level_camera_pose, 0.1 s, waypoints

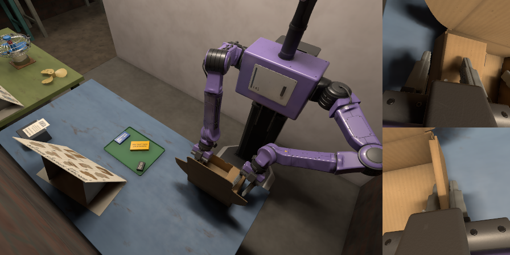R 42 986 551, -32 83 -46, -82 0 58, 14. L 231 918 417, -50 79 -36, -79 -25 55, 49. Base. Camera 1017, 2 77 64, 100 -2 0
R511747388468583454418500558014 L558729354450579464421475555049 B500500500

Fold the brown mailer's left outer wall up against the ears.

R510748387467581452418500557012 L555736356457581460419486557040 B500500499
